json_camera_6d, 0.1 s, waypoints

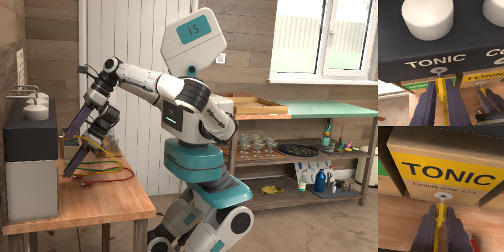R -440 168 1326, -58 82 -1, -35 -23 91, 17. L -386 25 1176, -58 82 0, -34 -24 91, 17. Base. Camera 551, 6 -97 -23
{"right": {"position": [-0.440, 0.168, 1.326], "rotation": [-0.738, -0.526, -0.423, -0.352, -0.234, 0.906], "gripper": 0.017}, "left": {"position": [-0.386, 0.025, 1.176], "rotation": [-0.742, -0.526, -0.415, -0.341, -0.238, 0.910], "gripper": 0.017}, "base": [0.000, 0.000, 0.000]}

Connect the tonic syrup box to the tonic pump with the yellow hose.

{"right": {"position": [-0.445, 0.168, 1.323], "rotation": [-0.737, -0.527, -0.423, -0.353, -0.234, 0.906], "gripper": 0.000}, "left": {"position": [-0.392, 0.025, 1.174], "rotation": [-0.739, -0.525, -0.422, -0.349, -0.237, 0.907], "gripper": 0.000}, "base": [0.000, 0.000, -0.001]}
